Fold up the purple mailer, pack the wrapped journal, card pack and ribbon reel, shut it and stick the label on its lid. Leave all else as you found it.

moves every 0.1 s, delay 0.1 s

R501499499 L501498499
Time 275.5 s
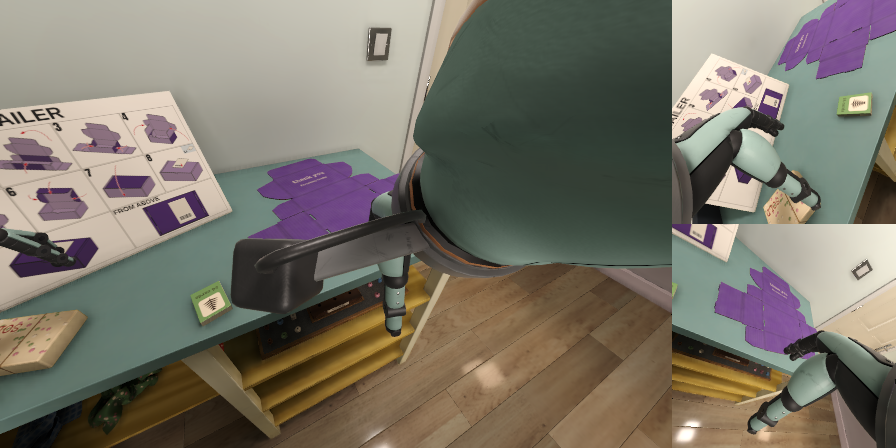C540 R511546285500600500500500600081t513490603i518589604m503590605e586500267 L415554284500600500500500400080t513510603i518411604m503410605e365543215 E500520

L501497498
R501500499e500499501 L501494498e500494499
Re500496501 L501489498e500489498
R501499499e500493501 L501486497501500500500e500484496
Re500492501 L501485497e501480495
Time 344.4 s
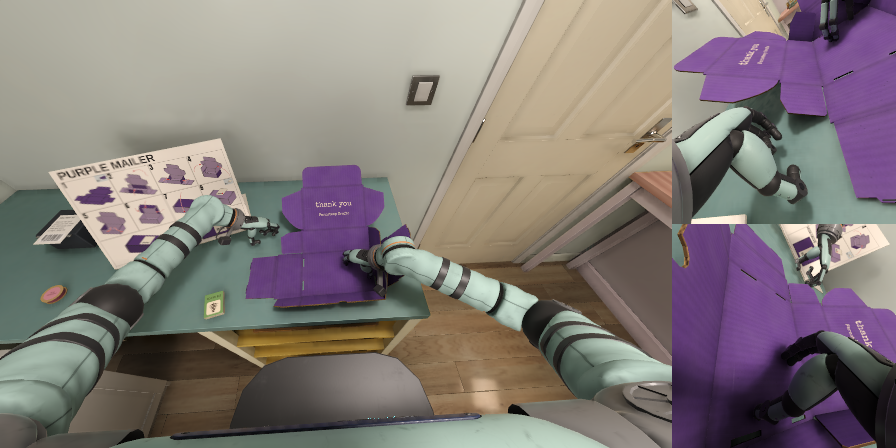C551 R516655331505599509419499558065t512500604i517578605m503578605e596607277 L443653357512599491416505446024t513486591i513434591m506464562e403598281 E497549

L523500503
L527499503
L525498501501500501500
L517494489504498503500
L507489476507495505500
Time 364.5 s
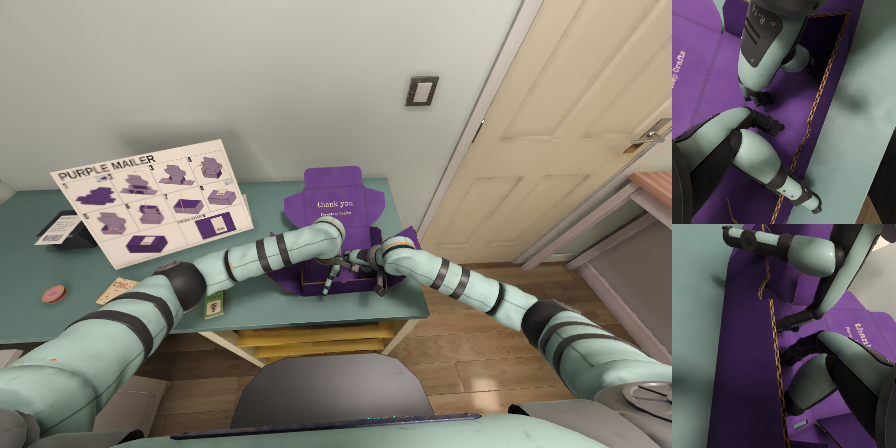C551 R516655332506599509419499558066t511499604i516578605m503578605e595607278 L496649319483587454471451418080t512512603i518412605m503410604e427599293 E497549

Lt499497500m501501502
L498507496496500501500t499497501m501500503
Lt500496501
Lt501496501
R500506500e500505499 L498507496t501495501e500503502
Re501509501 Lt501496501e499506504
Re503512503 Lm502500503e498510506
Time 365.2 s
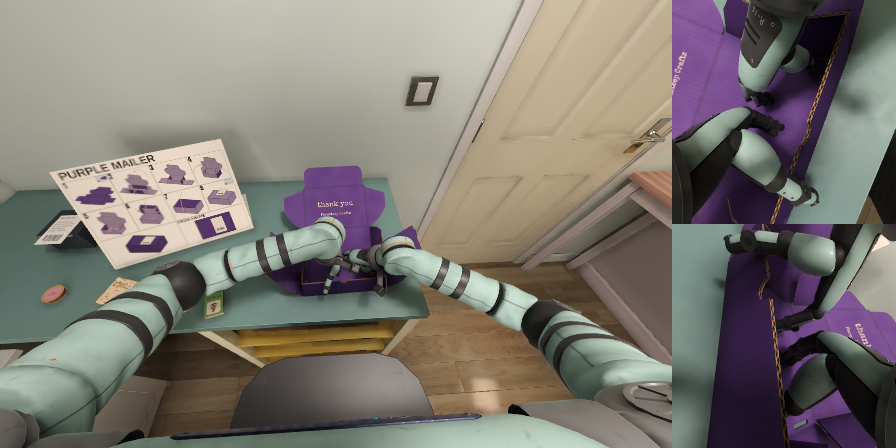C551 R516654331506599509419499558066t511499604i516578605m503578605e596607278 L496648318483587454471451418080t513507603i518412605m503410605e427598294 E497549

Re503514504 Lt500499500e498512507
Re503514504 Le498512507
Re503513504 Lt500499500e499511506
R501507500e502510502 L498508496e500509504
Re501506500 Le500506501
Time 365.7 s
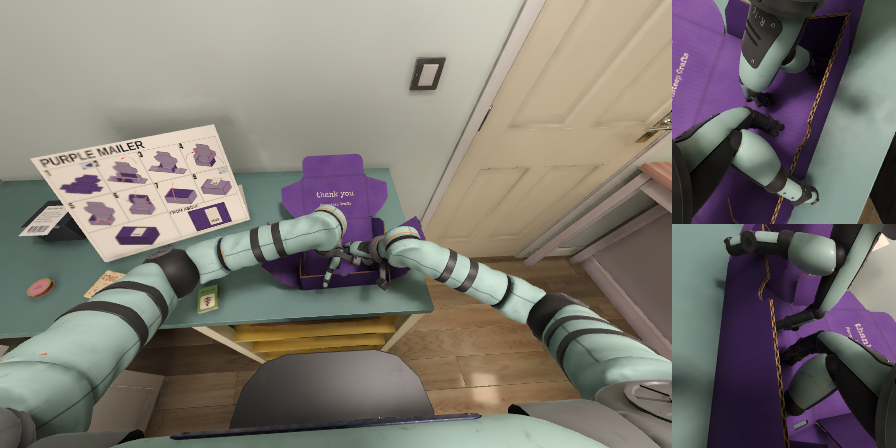C552 R516645329505599509419499558067t511499604i516577605m503578605e598604278 L497639316483588455471452417080t513507603i518412605m503411606e426594295 E497549

Lt500499500m502499501
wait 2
Lm502498501
hold
R501501499
R503482500
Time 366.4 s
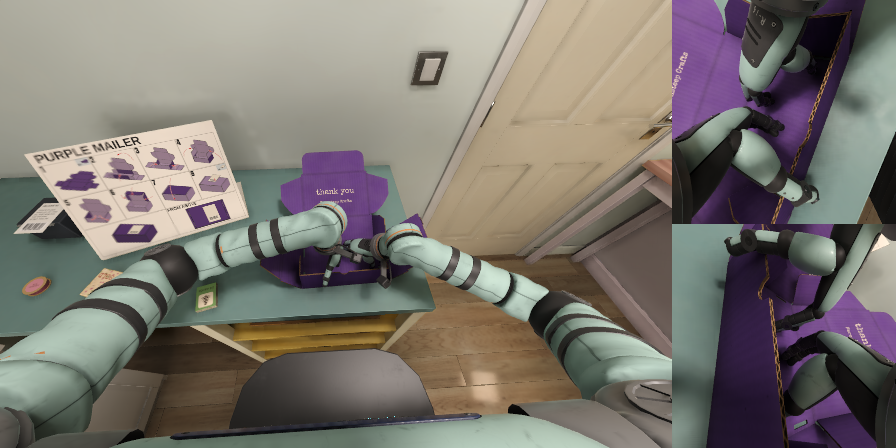C552 R517644328506599509419500558066t512500605i517579605m503578605e598603277 L496638315483587454471451418080t514506603i518412605m504411606e426593295 E497549

R504461502
R506451503499500501500t500499500 Lt499499500
R509452503497502502500 Lm501497500
R515454505494507505500 Lt498499500m501496500
R522457507492512507500 L498508495
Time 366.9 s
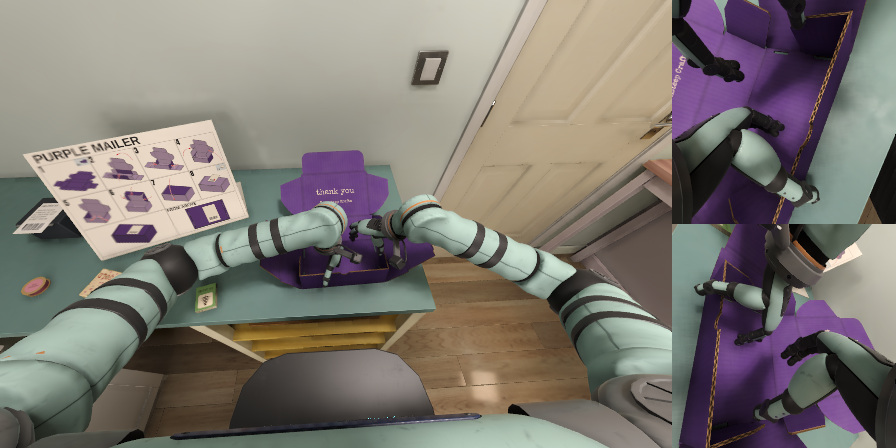C552 R522620329502600504422499562066t513499605i518578605m503578605e605591284 L497638315483587454471451418080t514506603i518412605m504411605e426593294 E497549

R526460508490515509500
R531466510489516512500t500501500
R538479512488517515500e526487477 Lm501496501
R545493514489519517500e524497468
R547502514490519517500e521501465
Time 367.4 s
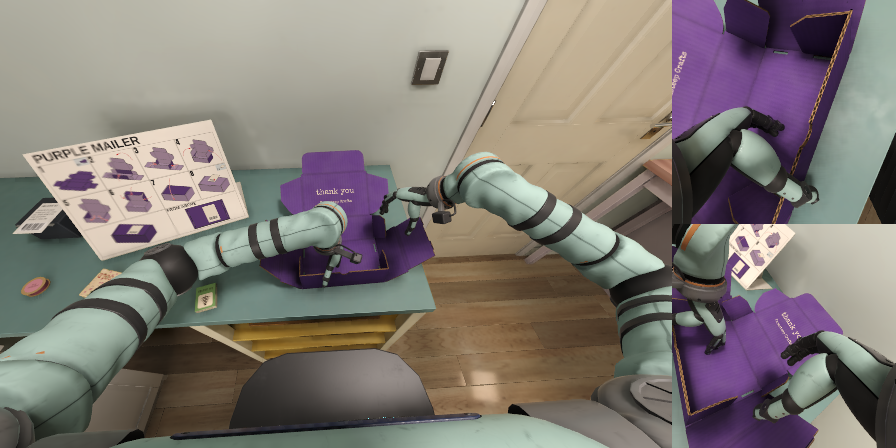C552 R540606335475596487446498584065t513500605i518578605m503578605e618580274 L496638315483587454471451418080t513507603i518412605m504411605e426593294 E497549

R547507514490518518500e516504466
R544512515489518519500e509508472 Lm501495501
R538518516487516520500e502514481
R526528517485512521500e491523494
R515538519483509522500
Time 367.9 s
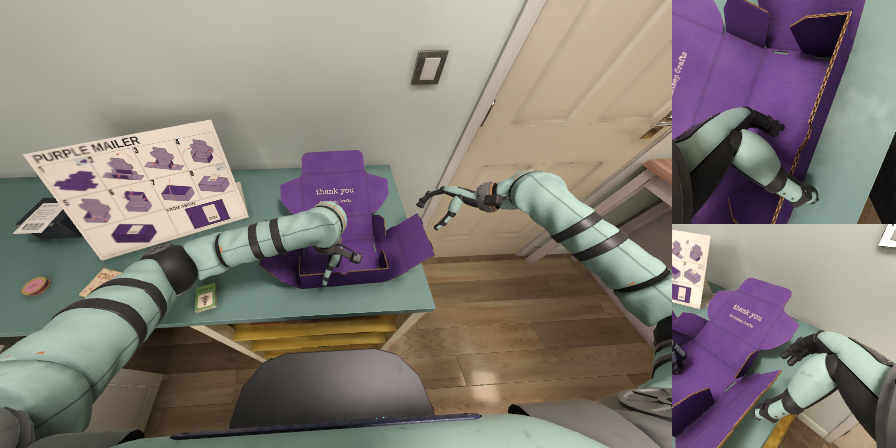C552 R561614344436574479474505596065t513500605i518578605m503578605e621587262 L496638315482587454471451418080t513506603i518412605m503411605e425593294 E497549

R508542519482507523500
R504538516484505521500
R500521508492502511500 Lm502494501
R498506501498501502500
hold
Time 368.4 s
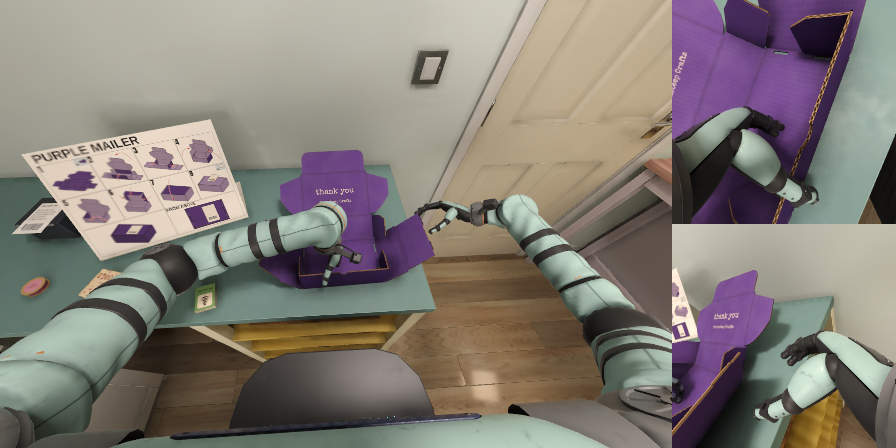C552 R564628350416547472478519596065t513500605i518578605m503578605e612597267 L496638315483587454471451418080t513507603i518412605m504411606e425593294 E497549

hold
R498499500 Lm501493500
hold
R498499500
hold
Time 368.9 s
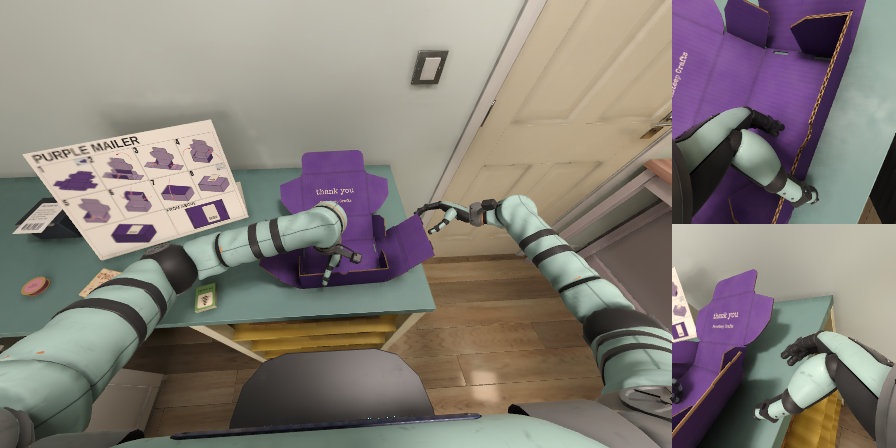C552 R564628350416547472479519596065t513500605i518578605m503578605e612597268 L496638315482587454471451418080t513506603i518412605m504411606e425593294 E497549

R498499499
hold
Lm501492500
hold
Lm501492499
R496500501
R489503504500501501500
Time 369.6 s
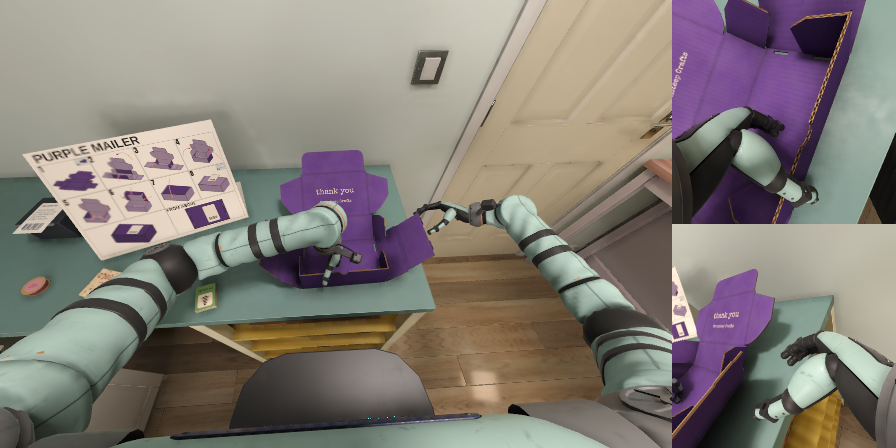C552 R563628350417547472478519596065t513500605i518578605m503578605e611597268 L496638315482587454471451418080t513506603i518412605m503411605e425593294 E497549

R482506507500501502500
R480507508500502502500 Lm501492500
R480508508500502502500
R481507508501502502500 Lm501491500
R481507507501502502500
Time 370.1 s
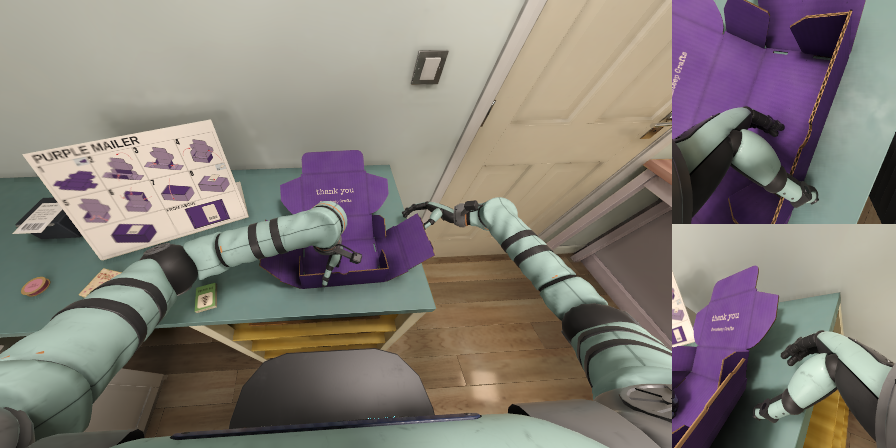C552 R554632354414544474480518596065t513500605i518578605m503578605e605601271 L496638315482587454471451418080t513506603i518412605m503411605e425593294 E497549

R480507507499501502500 Lt500499500
R479505506497500502500
R478502504493497501500
R478500502490494501500
R477499502491492501500 Lm501490499
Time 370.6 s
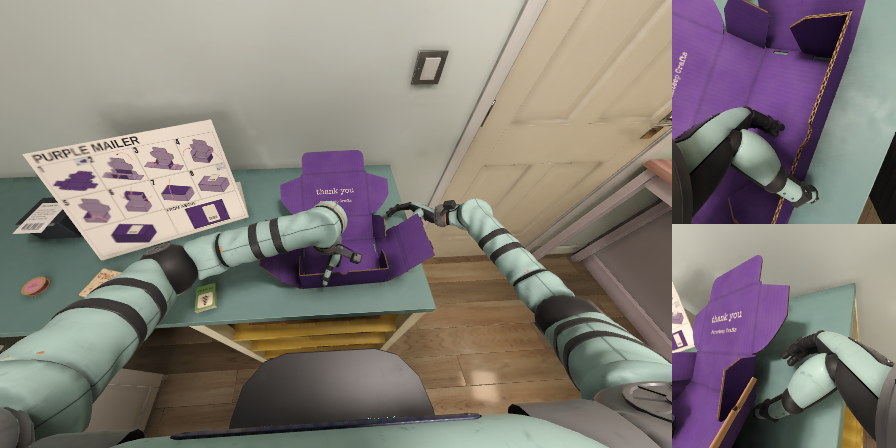C552 R543635357413539469477525594065t513500605i518578605m503578605e598602278 L496638315482587454471451418080t513506603i518412605m503411605e425593294 E497549

R477499501493491502500
R477499500495490504500
R481498495498491504500
R489496487501494502500
R496493481503496500500 Lt499500500
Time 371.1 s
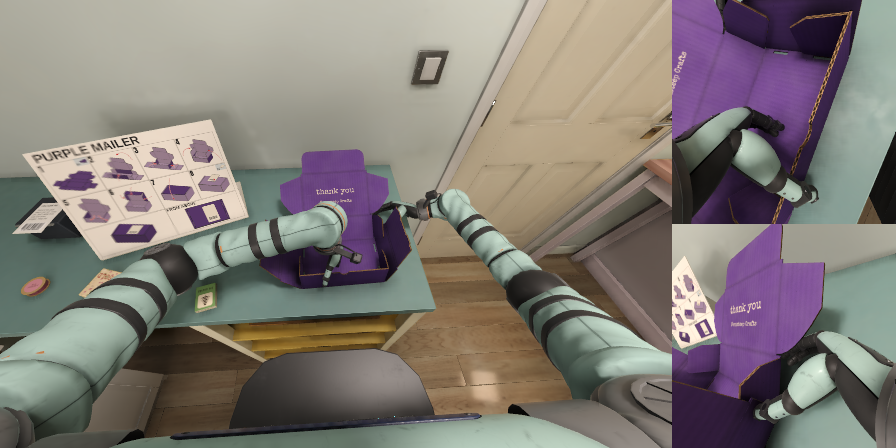C552 R532635355418530451460531586066t512500605i518578605m503578605e591601285 L496638315483587454471451418080t514506603i518412605m504411605e426593294 E497549

R499491478503498500500
R500491478503500501500t501500499
R500492478503502500500 Lm501489498
R500493482502503500500
R499495490501502500500t501499500i500498501
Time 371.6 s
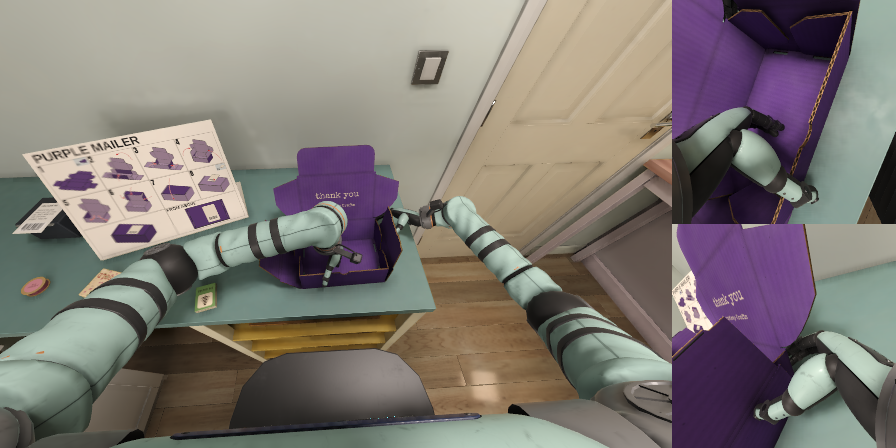C552 R532631344418533453460526588066t512501604i518580605m503579605e600604273 L496638315482587454471451418080t513506603i518412605m503411605e425593294 E497549

hold
Ri500498501
hold
Rm501498500
R499499499499500500500i500498500
R498497501491501498500t501500501 Lm502489499
